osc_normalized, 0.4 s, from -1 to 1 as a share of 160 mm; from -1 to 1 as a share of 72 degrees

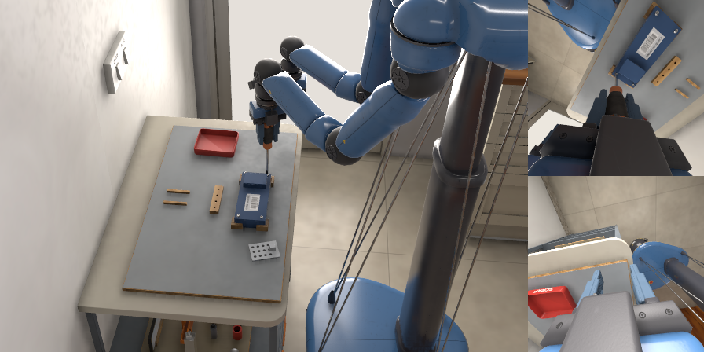R 310 -453 101, 0 0 -100, -100 9 0, 50. L 383 -183 195, 0 0 -100, 95 30 0, 33. Base. Camera 376 1392 1468, 1 -74 -67, -100 -1 0

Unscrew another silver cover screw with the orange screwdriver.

[0.000, 0.000, 0.000, 0.000, 0.000, 0.000, -0.07, -0.007, 0.002, -0.001, 0.002, -0.001, -0.682, 1.00, 0.000, 0.000, 0.000]
